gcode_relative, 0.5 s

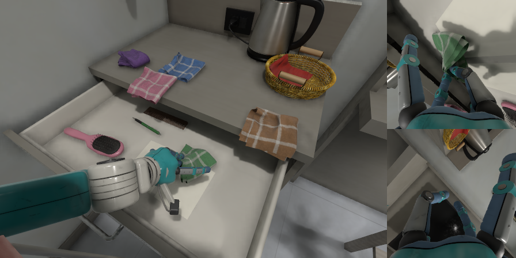R 484 -206 349, 93 25 -26, 25 7 97, 18, tips 0 -16 123, 96 0 109, 0 16 123, -96 0 108. L 343 207 65, 74 -3 -68, -67 -18 -72, 0, tips 0 5 124, 79 0 121, 0 -8 128, -85 0 117. Base. Head 31 49. Camera 142 41 482, 56 34 -75, 52 -85 0

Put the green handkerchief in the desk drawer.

T1 G91 G1 X0.0 Y0.0 Z0.0 A0.0 B0.0 C0.0 S17.4
T2 G91 G1 X-12.9 Y5.2 Z-21.1 A3.4 B6.8 C-3.4 S0.0
